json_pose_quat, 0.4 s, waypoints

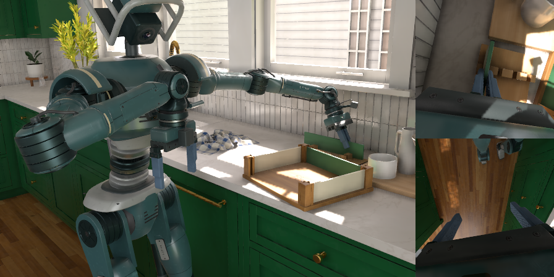R 306 -174 199, 0 0 -100, 0 100 0, 110. L 448 701 54, 46 -14 -88, -30 -96 0, 8. Base. Camera 894 -890 545, -55 79 -27, 83 56 -4
{"right": {"position": [0.306, -0.174, 0.199], "rotation": [0.000, 0.000, 1.000, 0.000], "gripper": 0.110}, "left": {"position": [0.448, 0.701, 0.054], "rotation": [0.035, 0.958, -0.145, 0.245], "gripper": 0.008}, "base": [0.000, 0.000, 0.000]}

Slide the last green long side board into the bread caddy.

{"left": {"position": [0.448, 0.695, 0.136], "rotation": [0.035, 0.958, -0.144, 0.244], "gripper": 0.000}}
